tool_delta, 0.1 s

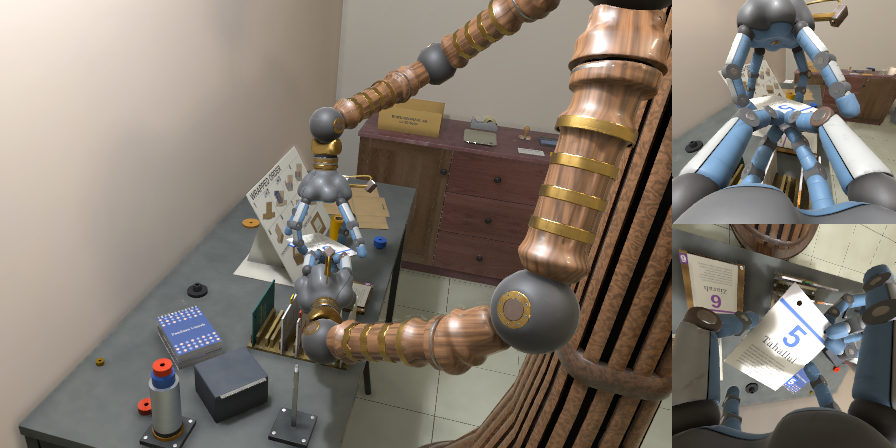R 17 650 1144, 4 96 -27, -74 -16 -66, 101, tips 0 -60 179, 131 0 169, 0 61 179, -131 0 169. L 27 652 1066, 0 0 100, 71 -71 0, 5, tips 0 12 178, 11 1 177, -1 -13 177, -13 0 177. Base. Camera 878, 3 46 89, 100 -7 0

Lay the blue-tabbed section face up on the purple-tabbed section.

R500500500500500500485t500504499i498500501m500495499r502500501 L500500500500500500501t500500500i501500500m500499500r499500500 B500500500
